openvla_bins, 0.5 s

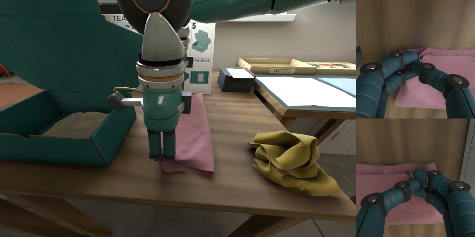R 0 -84 454, 0 79 61, 8 -61 79, 0, tips 0 -2 142, 12 5 145, -12 1 144. L -23 67 261, -1 79 61, 8 -61 79, 0, tips 0 0 141, 12 -5 145, -12 -3 144. Base. Head -12 38. Camera 240, 0 -79 -61

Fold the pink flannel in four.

127 127 128 128 128 128 0 128 128 128 128 128 128 128 128 128 127 128 128 128 128 128 0 128 128 128 128 128 128 128 128 128 128 128 128 128 128
